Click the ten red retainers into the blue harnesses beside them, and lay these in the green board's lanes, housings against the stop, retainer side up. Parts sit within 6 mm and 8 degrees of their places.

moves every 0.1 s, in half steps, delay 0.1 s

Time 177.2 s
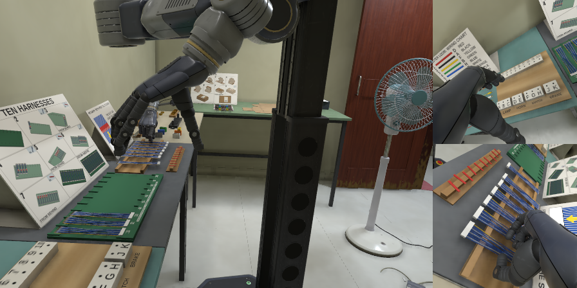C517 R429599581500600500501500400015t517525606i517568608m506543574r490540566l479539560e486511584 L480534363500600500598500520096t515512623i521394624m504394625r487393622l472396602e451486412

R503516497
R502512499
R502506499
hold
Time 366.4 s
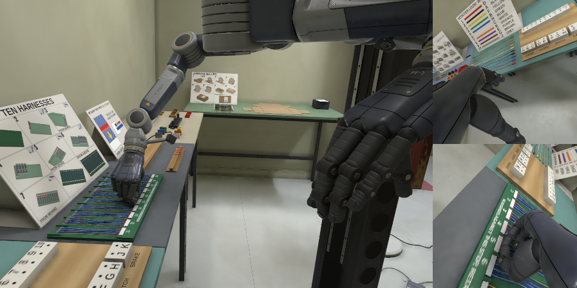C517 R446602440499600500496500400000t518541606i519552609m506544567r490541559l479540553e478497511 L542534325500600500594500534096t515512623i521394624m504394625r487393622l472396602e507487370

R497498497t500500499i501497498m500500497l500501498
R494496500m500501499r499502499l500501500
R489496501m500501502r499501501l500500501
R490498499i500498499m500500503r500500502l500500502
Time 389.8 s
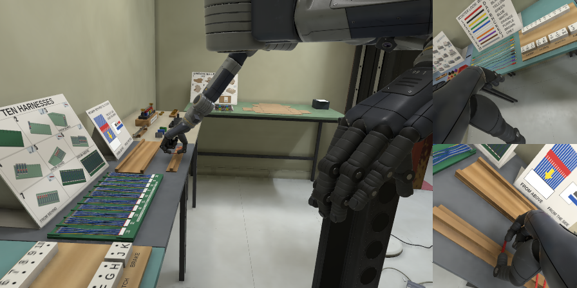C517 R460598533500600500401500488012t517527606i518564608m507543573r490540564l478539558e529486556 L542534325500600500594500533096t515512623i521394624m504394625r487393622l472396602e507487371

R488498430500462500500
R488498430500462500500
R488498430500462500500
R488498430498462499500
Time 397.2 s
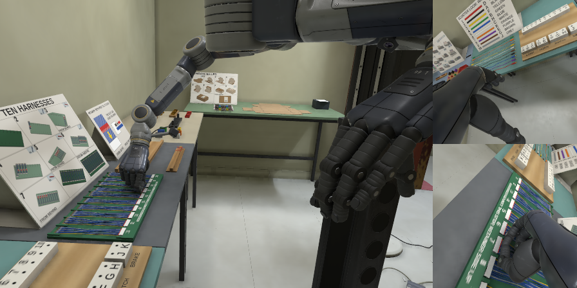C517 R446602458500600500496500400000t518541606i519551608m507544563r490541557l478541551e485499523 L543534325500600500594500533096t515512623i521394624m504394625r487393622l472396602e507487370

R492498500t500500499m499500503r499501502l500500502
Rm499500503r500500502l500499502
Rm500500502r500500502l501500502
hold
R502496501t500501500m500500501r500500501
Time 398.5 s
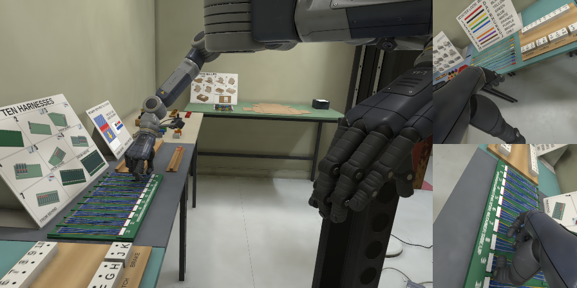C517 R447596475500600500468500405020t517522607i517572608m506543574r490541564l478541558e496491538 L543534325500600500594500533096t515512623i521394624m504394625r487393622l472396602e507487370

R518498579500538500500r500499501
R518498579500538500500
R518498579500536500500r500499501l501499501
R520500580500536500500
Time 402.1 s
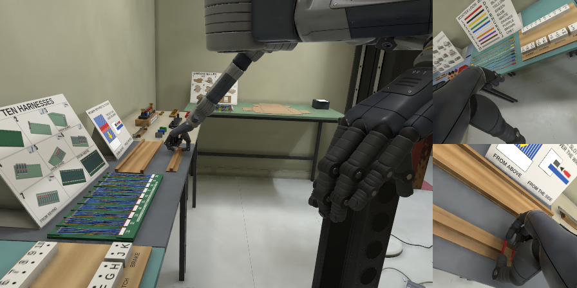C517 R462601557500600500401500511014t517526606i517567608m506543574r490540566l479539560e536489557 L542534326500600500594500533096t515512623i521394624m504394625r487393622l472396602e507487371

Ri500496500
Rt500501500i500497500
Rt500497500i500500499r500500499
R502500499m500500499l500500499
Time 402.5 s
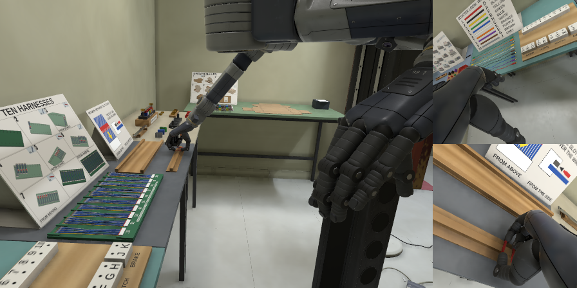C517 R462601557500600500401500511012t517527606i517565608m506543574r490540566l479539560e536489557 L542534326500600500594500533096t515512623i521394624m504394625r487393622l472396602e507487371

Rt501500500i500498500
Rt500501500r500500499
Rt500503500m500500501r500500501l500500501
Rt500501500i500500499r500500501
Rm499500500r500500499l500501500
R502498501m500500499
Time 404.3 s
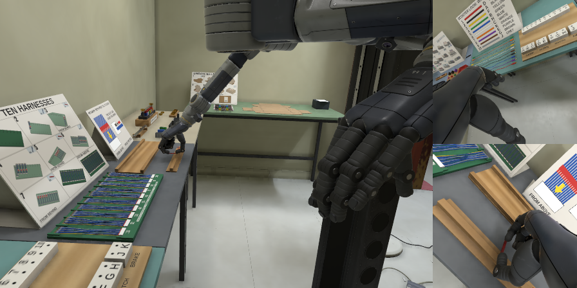C517 R458598534500600500405500468012t517527607i518564607m507543573r490540564l479540558e530488556 L542534326500600500594500533096t515512623i521394624m504394625r487393622l472396602e507487371

R489498433500464500500e473510493
R487496432500464500500e465506491
R487498432500464500500
R490500431500464500500
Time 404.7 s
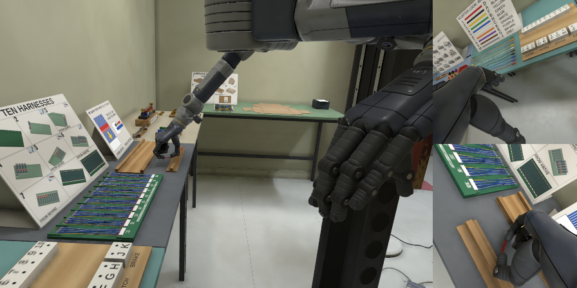C517 R455598519500600501418500443012t517527607i518564607m507543573r490540564l479540558e523489554 L543534326500600500594500533096t515512623i521394624m504394625r487393622l472396602e507487370

R488498430499464502500
R487498432499464502500
R489498433500466500500
R489498433500466500500
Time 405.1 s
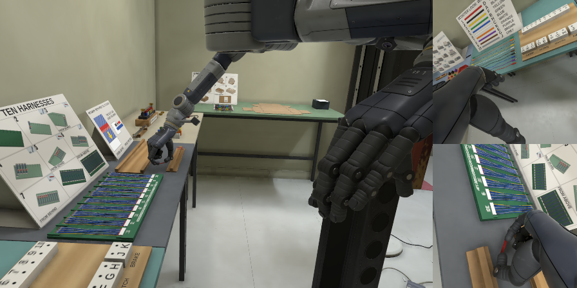C517 R452598504500600501436500423012t517527607i518564607m507543573r490540564l479540558e513490550 L542534326500600500594500533096t515512623i521394624m504394625r487393622l472396602e507487370

R487498432500464500500
R487498432498464499500
R487498432498464499500
R489498433500464500500
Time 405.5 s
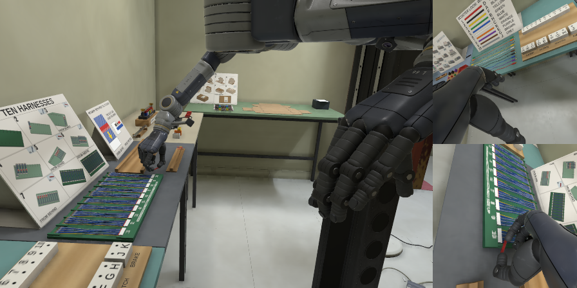C517 R449598489500600500460500408012t517527607i518564607m507543573r490540564l479540558e503492544 L542534325500600500594500533096t515512623i521394624m504394625r487393622l472396602e507487370

R489498433500464500500
R487498432499464502500
R489498435499466502500
R491498440500470500500
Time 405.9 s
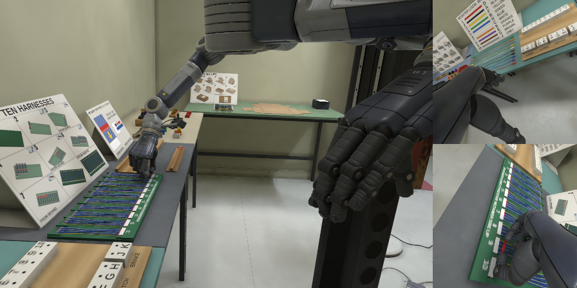C517 R447598474499600500486500401012t517527607i518564607m507543573r490540564l479540558e493495535 L542534325500600500594500533096t515512623i521394624m504394625r487393622l472396602e507487370

R494506455500476500500
R495516472500484500500
R500516485500492500500
hold
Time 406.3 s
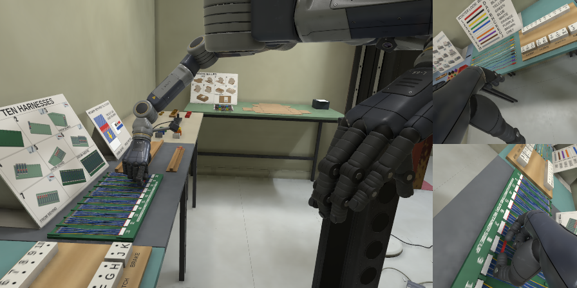C517 R446601467500600500499500400012t517527607i518564607m507543573r490540564l479540558e488498528 L542534325500600500594500533096t515512623i521394624m504394625r487393622l472396602e507487370

R502500501
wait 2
R502500499
R504502499500498500500
R504504499
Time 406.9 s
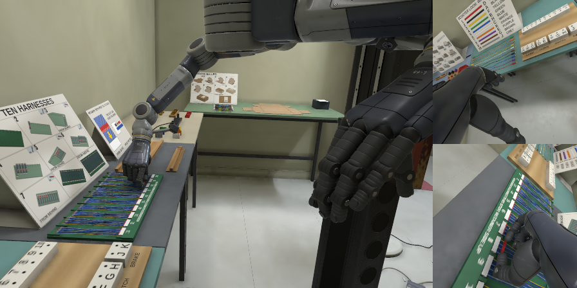C517 R446601467500600500499500400012t517527607i518564607m507543573r490540564l479540558e488499528 L542534325500600500594500533096t515512623i521394624m504394625r487393622l472396602e507487370

R504504499500498500500
hold
hold
hold
hold
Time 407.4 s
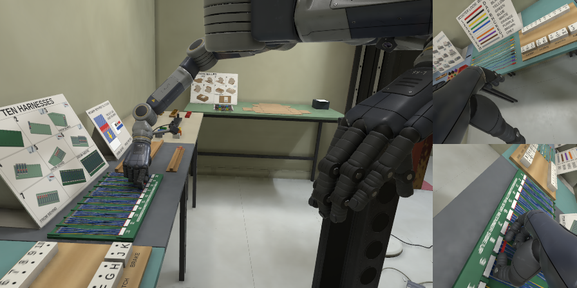C517 R446602467500600500501500400012t517527607i518564607m507543573r490540564l479540558e488499528 L542534325500600500594500533096t515512623i521394624m504394625r487393622l472396602e507487370

hold
R502498501t500498500i500502500
hold
R496496501t500499500
R485496500t500501500
R484498498i500501500m500500501r500500501l500500501
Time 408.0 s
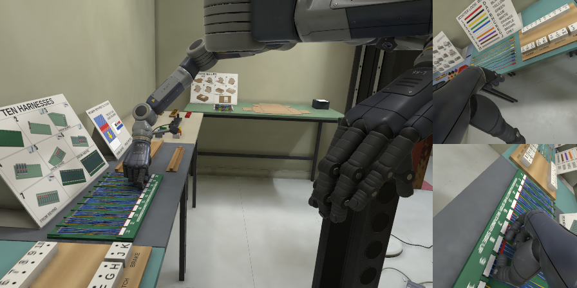C517 R445602467500600500501500400014t517525607i518566607m507543573r490540564l479540558e487499527 L543534325500600500594500533096t515512623i521394624m504394625r487393622l472396602e507487370

hold
R500498500i500501500r500500501
Rr500500501
Rm500500501
Rt500505500i500495500
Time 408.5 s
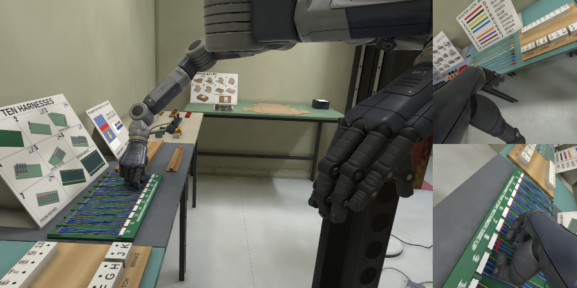C517 R443602467500600500501500400014t517526607i518567607m507543574r490540566l479540559e487500526 L543534325500600500594500533096t515512623i521394624m504394625r487393622l472396602e507487370

hold
R500500500i500495500
Rt500502500i500495500
Rt500502500i500495500
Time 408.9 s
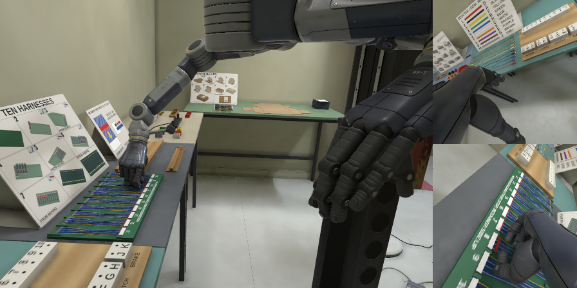C517 R443602467500600500501500400006t517531607i518561608m507543574r490540566l479540559e487500526 L542534325500600500594500533096t515512623i521394624m504394625r487393622l472396602e507487370

Rt500502500i500495500
Rt500503500i500495500
Rt500503500i500495500
R502498501t500504500i501495500
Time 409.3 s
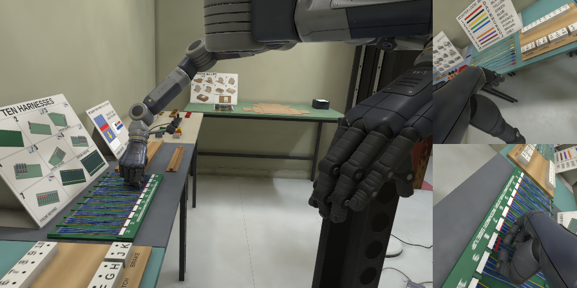C517 R443602467500600500501500400000t517534607i519555608m507543574r490540566l479540559e487500526 L542534325500600500594500533096t515512623i521394624m504394625r487393622l472396602e507487370

hold
Rt500503500
Rt500503500
Rt500504500
R502500499t500505499
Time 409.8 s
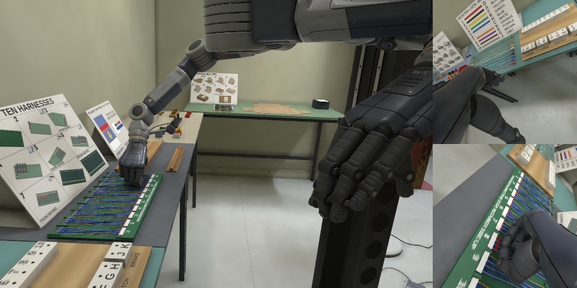C517 R443602467500600500501500400000t517538607i519552608m507543574r490540566l479540559e487500526 L542534325500600500594500533096t515512623i521394624m504394625r487393622l472396602e507487370

Rt500502499i500498499
R504500499t500502498i500496498m500500498r500501498l500500499
Rt501502498m500500497r500500497l500500498
R506500500m500500497r500500497l500500497
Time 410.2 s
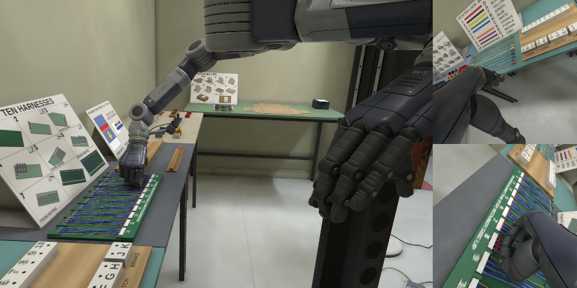C517 R443602467500600500501500400000t517540607i519551608m507543573r490540565l479540559e487500526 L542534325500600500594500533096t515512623i521394624m504394625r487393622l472396602e507487370

R508500500m500500497r500500497
R510498501m500500497r500501498l500500498
R510498501
R511498499t501504497i501496497r500501499
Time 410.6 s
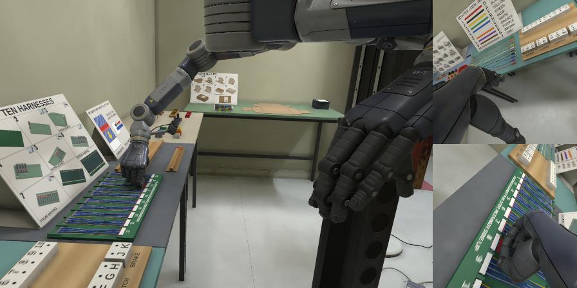C517 R445602467500600500501500400000t518540607i519551608m507543569r490541561l478540556e488500527 L542534325500600500594500533096t515512623i521394624m504394625r487393622l472396602e507487370

R509498498t501506496i501494496m500500497r500501498l500501498
R507498498r500500497l501501498
R507498498m500500497r500500497l501501498
R509498498t501505498i501496498m500500497l500501498
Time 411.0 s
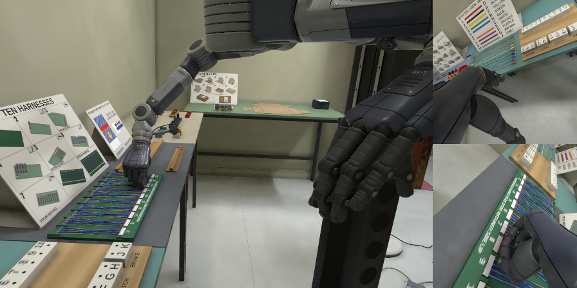C517 R446602467500600500501500400000t518540606i519550607m507543566r490541559l479541554e488499528 L542534325500600500594500533096t515512623i521394624m504394625r487393622l472396602e507487370

R513498499m500501498r499501498
R519498499m500501498l500501498
R523498498t501506497i501495497
R526498497i501494496m500501499r500501499
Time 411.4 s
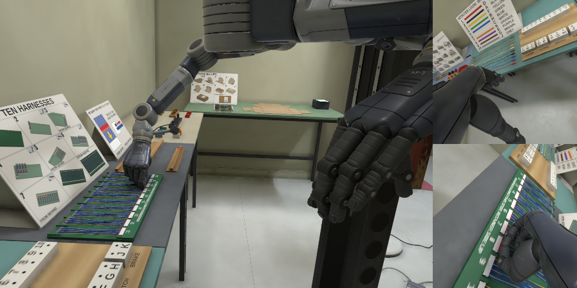C517 R446602467499600500500500400000t518540606i520551608m507544564r490542557l478542551e488498529 L542534325500600500594500533096t515512623i521394624m504394625r487393622l472396602e507487370

R526498497
R526500495
R520502495
R507504496
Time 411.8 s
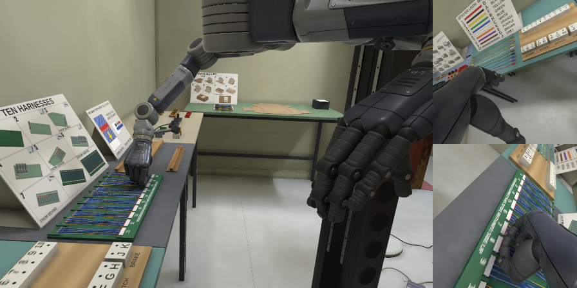C517 R446601467499600500500500400000t518540606i520551608m507545563r490543556l478542551e488498529 L542534325500600500594500534096t515512623i521394624m504394625r487393622l472396602e507487370

R501504496t500502499i500498499m500500499r500501499
R499498498i500497498m500499502r500500501l500499502
R494496498t501505497i501495497r500499502
R488496499t501506496i501494496m500500501r500500501l500500501
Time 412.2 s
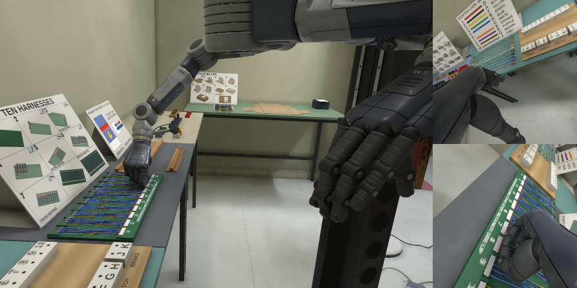C517 R446602467500600500501500400000t517540606i519551607m507544564r490543556l478541552e488499527 L543534326500600500594500533096t515512623i521394624m504394625r487393622l472396602e507487370

R490498499i501494497r500500499l500500499
Rt501506497m500501499
Rr500500499
Rm500500499l501501500
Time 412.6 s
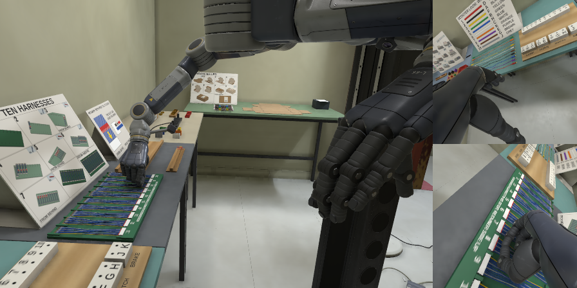C517 R444601467500600500501500400000t517540606i519550607m507545564r490542556l478541551e487499527 L542534325500600500594500533096t515512623i521394624m504394625r487393622l472396602e507487370

Rt501504498i501496498m500500498r500501499l500501499
R501490502t500502498i500499498m500500499
R503474505500502500500t500494500i499508500m499500503r500499503l500499501
R507470519500508500500t500486501i498518501m499498508r500496506l501498505
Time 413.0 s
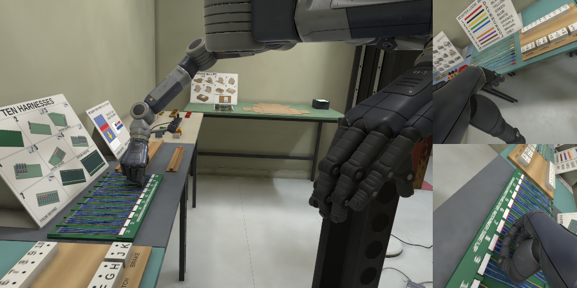C517 R444600467500600500501500400000t517540606i519551607m507545562r490543556l478542550e487497528 L542534325500600500594500533096t515512623i521394624m504394625r487393622l472396602e507487370

R510480538500518500500t499484502i497520501m500497508r500498509l501497508e529486537
R516492556500526500500t499488501i498513500m500499508e543492547
R519496569500532500500t500494500e547490548
R519498576500536500500t500498499i500501500m500501503r500500502l500500502
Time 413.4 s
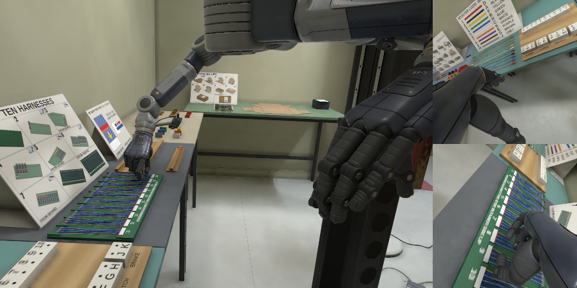C517 R446596477500600500485500401018t517523607i517571608m506543572r490541565l478539558e496494538 L543534325500600500594500533096t515512623i521394624m504394625r487393622l472396602e507487370

R519498576500538500500t500500499
R519500577500538500500
R519500577500536500500i500499500
R519498576500536500500
